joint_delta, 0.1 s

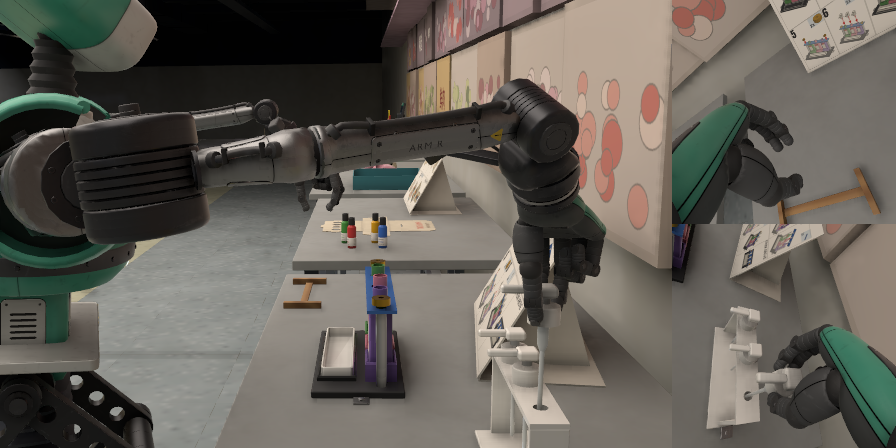R joints 124 78 -113 80 120 -69 -45, 508 -450 1077, 0 0 -100, 75 66 0, 25, tips 15 28 124, 24 67 125, 6 69 125, -10 40 59, -21 41 53. L joints 100 82 -87 98 89 -61 5, 522 406 1065, 0 0 -100, -98 21 0, 34, tips 15 -22 124, 23 -71 125, 6 -71 125, -10 -41 66, -22 -40 59. Torso joints 284. Base. Camera 83 -1092 1297, 30 94 -17, 95 -31 -1

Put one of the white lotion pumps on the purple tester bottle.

R561475519506487439564485t501523493i499490498m500487496r500501499l500501498 L501501501500501499500500t500500500i500501500m500499500r500500500l500500499 B500500500
